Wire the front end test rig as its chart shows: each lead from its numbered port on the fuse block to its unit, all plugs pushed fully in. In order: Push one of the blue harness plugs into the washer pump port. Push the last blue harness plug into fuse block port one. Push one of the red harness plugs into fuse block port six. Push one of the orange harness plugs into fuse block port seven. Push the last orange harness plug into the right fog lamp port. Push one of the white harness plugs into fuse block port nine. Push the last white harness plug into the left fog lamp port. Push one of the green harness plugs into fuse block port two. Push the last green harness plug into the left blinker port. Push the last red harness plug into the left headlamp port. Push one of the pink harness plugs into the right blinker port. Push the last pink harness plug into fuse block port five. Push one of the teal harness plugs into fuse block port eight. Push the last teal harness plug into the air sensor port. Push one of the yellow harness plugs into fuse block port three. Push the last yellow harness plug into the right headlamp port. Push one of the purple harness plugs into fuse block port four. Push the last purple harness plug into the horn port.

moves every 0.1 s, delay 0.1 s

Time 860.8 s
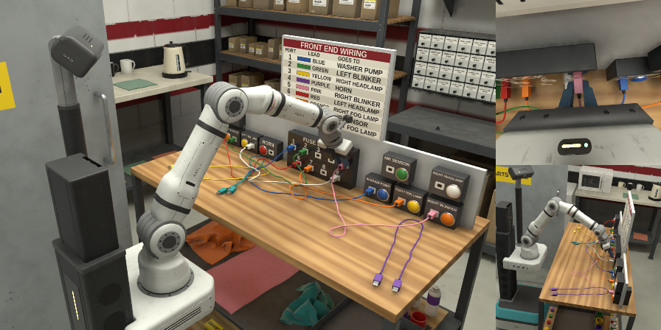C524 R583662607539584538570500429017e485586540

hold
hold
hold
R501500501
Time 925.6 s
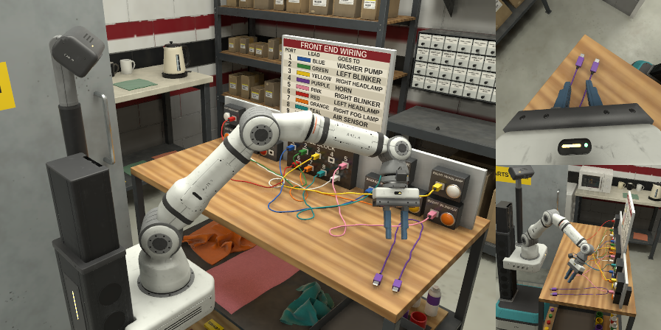C524 R594664491495583445400500509029e506597518

R486507489501520500500
R486510488500518500500
R486515487500516500500
R488518488500512500500
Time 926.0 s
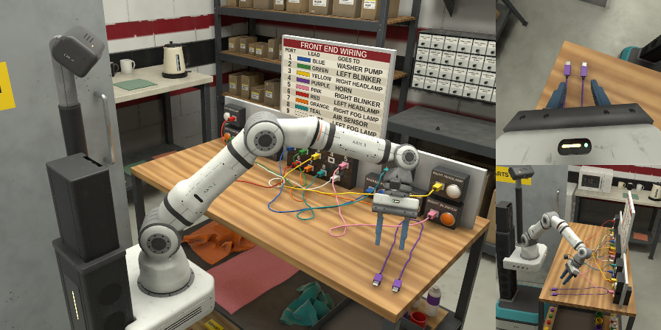C524 R588667486480584449407500537048e509599515

R492517490500507500500
R495512493500503500500
hold
hold
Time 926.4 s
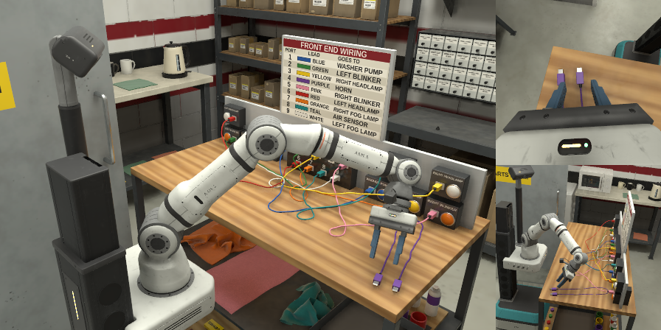C524 R584674482474584452412500548048e511600512

hold
hold
R498506497500500500478
R495513494
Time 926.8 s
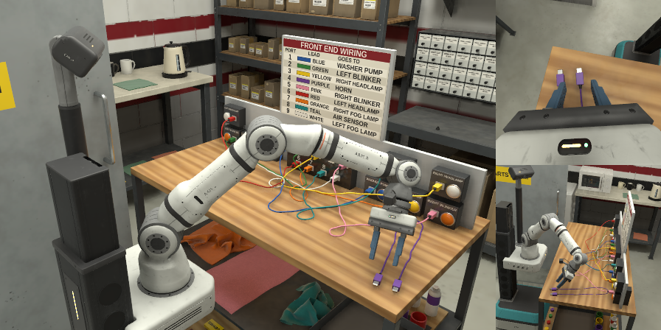C524 R584674482474584452412500548048e511600512

R494517491
R493516491
R495513492
R497510494
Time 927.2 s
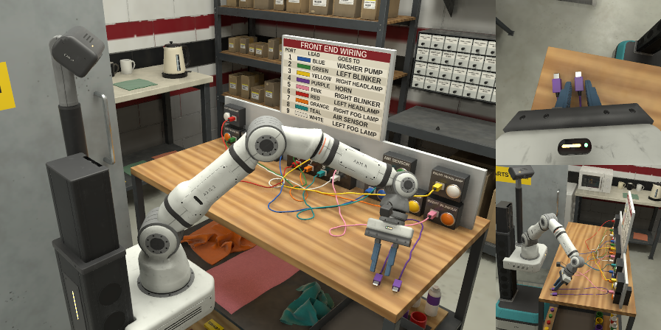C524 R582681478474584452412500548026e510600511

R498506497
hold
hold
R500499500500500500474
hold
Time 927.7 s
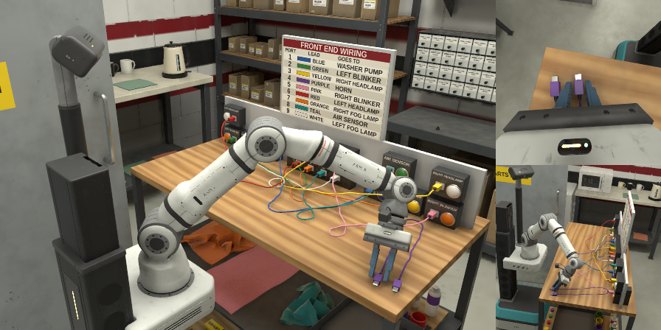C524 R581683477474584452412500548026e510600510

hold
hold
hold
hold
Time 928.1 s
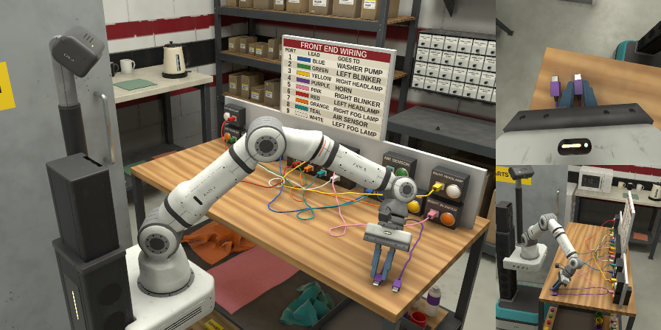C524 R581683477474584452412500548017e510600510

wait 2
R499489502500496500500
R496477505500493500500
R492466510500489500500
R489465514501485500500
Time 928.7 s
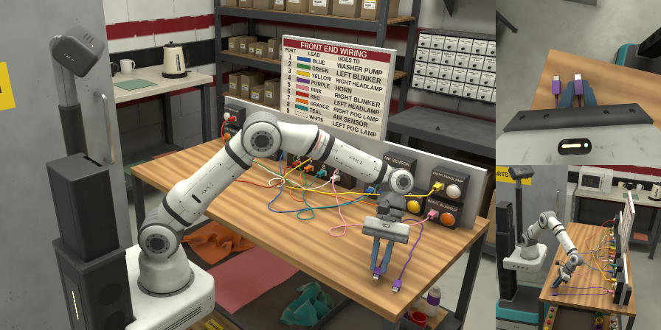C524 R580677478477584450409500542017e508598511

R485473519500482500500
R481483523500481500500
R480489526500481500500
R480490527500481500500
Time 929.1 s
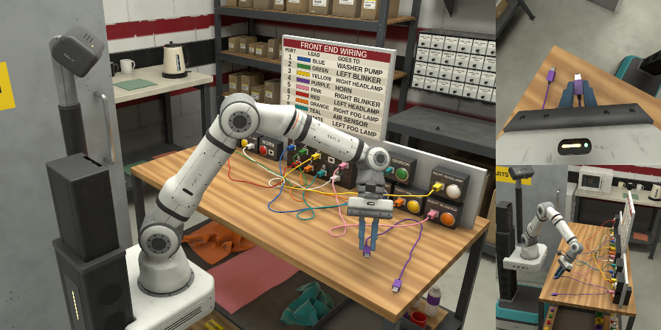C524 R573667487491584446401500516017e494587515

R479491527500481501500
R479491527501481501500
R480491527501481500500
R480490527500481500500
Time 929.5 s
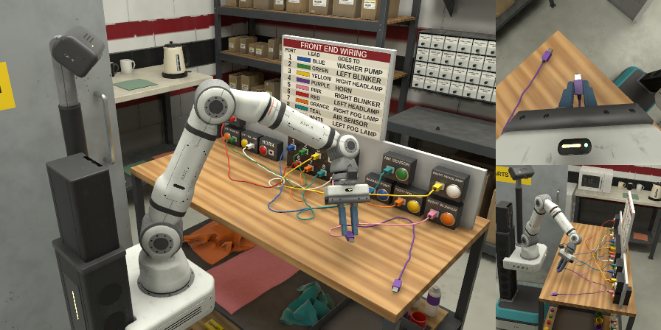C524 R564663498506584446401500488017e478579518

R481491528500481500500
R483492529501481500500
R485493530501481501500
R486494531500481501500
